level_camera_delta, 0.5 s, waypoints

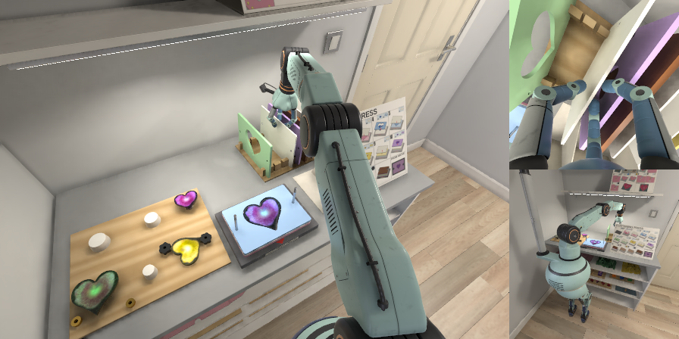R 97 537 768, -9 99 14, 86 0 51, 28, tips 0 -22 146, 19 11 146, -19 11 146. Base. Head -27 46. Camera 1561, 0 72 69, 100 0 0

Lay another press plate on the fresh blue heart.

R500500500500500500485t500508500i494497500m506497500 B500500500 E500501
